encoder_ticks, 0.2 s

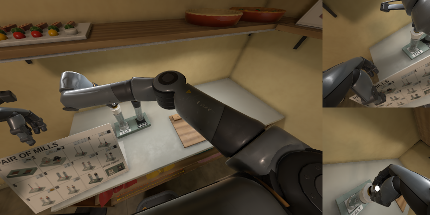R joints 94 4 -84 62 67 -103 128, 606 119 262, 0 0 -100, 60 -80 0, 17, tips 16 30 123, 25 65 124, 6 63 124, -14 43 56. L joints 57 115 -56 114 -79 71 -145, 433 356 337, -34 -8 -94, -90 -26 35, 59, tips 17 -9 124, 27 -85 125, 6 -85 125, -16 -85 121. Torso joints 778. Base. Head -16 47. Camera 127 -22 682, 66 -19 -73, -28 -96 0
3119,2088,1093,2749,2806,874,3504,17,16,30,123,25,65,124,6,63,124,-14,43,56,2697,3355,1416,3345,1149,2859,395,59,17,-9,124,27,-85,125,6,-85,125,-16,-85,121,778,0,0,2048,1866,2583

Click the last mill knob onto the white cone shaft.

3157,1976,1063,2543,2907,838,3589,2,18,38,122,25,58,123,6,61,124,-13,43,56,2704,3354,1407,3346,1146,2857,396,60,17,-9,124,27,-85,125,6,-85,125,-16,-85,121,780,0,0,2048,1866,2583
